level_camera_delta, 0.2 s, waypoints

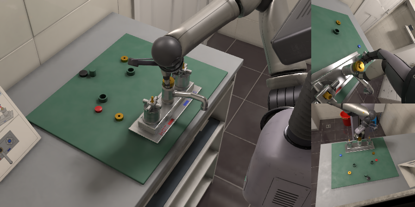R 47 692 779, 0 100 1, 28 -1 96, 26, tips 12 20 104, 20 59 106, 5 58 105, -9 36 47. Camera 815, 1 71 70, 100 -1 0

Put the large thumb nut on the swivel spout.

R499501501500499500485t503512497i499492498m500496499r500500500
